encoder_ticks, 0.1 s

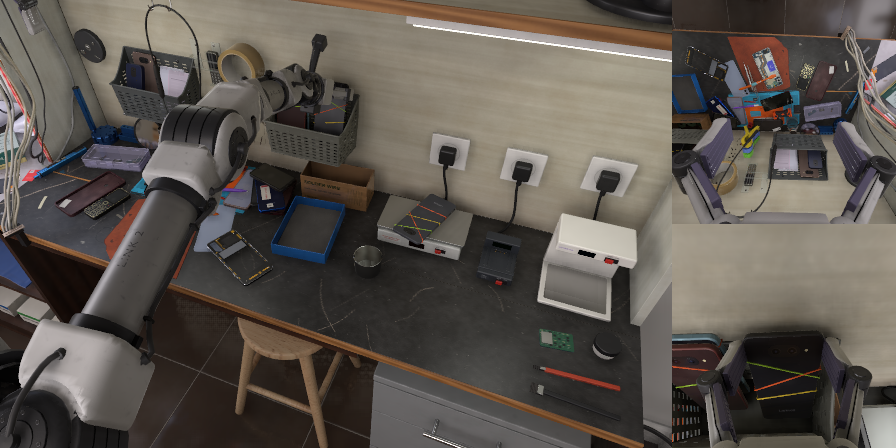R joints 109 -7 39 -27 -11 -148, 929 -173 1037, 87 -1 -49, 0 -100 1, 74. L joints 157 0 69 0 -88 0, 564 248 1266, 0 0 -100, 0 100 0, 96. Torso joints 620. Camera 8 -573 1598, 66 29 -70, 38 -93 -2
3294,1969,2497,1739,1926,358,74,3835,2048,2829,2048,1044,2048,96,620

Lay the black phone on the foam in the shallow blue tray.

3351,1964,2550,1719,1927,380,60,3836,2048,2830,2048,1044,2048,96,620
